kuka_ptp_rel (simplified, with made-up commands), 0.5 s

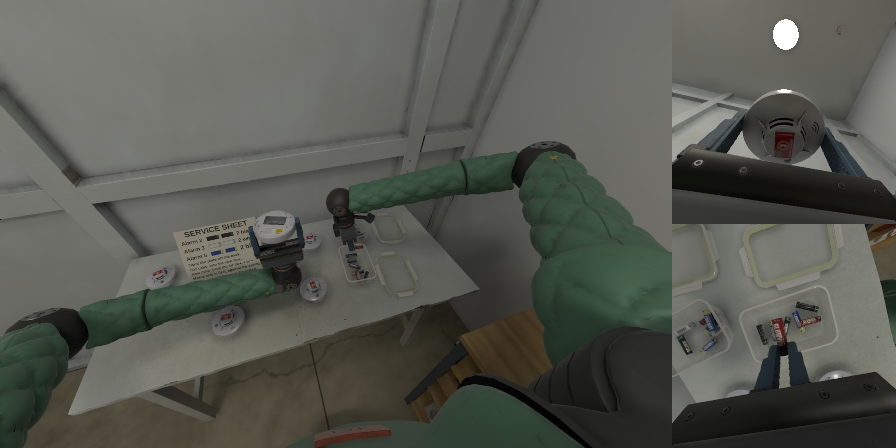R joints 86 49 -107 115 75 -84 -11, 663 -244 135, -4 -20 -98, -98 17 0, 13. L joints 57 30 -95 110 -125 -100 -84, 570 -2 379, 0 0 100, 0 -100 0, 99. Torso joints 753. Base. Head -17 42. Camera 145 -27 758, 70 -22 -68, -29 -96 0

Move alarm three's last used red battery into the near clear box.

R: PTP_REL {A1 -5.81, A2 -2.05, A3 -1.66, A4 -4.42, A5 -5.13, A6 4.52, A7 0.18}
R: GRIP(0.0)
L: PTP_REL {A1 0.03, A2 0.01, A3 0.01, A4 0.06, A5 0.03, A6 0.04, A7 -0.03}
L: GRIP(89.2)
